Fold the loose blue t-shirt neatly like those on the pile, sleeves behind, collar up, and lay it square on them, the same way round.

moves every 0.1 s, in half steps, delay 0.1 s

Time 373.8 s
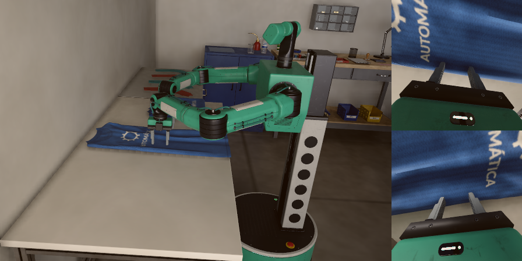C524 R466675653500600501400500504059e512620733 L462673602500600500600500496059e519613529

R501524502e502510499 L501522502
R501526502 L501524502
R501522502 L502522503
R503518500 L504518502
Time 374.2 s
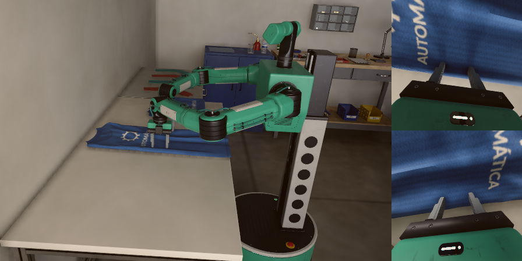C524 R466680653500600501400500504059e512622733 L462678603500600500600500496059e519616529

R501510502 L503510500
hold
L503502500500500500503
R503502500 L503502500500500500503e497498505
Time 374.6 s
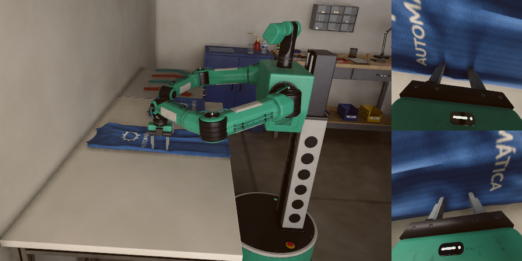C524 R466682653500600501400500504059e512623733 L462679603500600500600500496058e519616529

Le497498505
hold
L500502500500500500497
hold
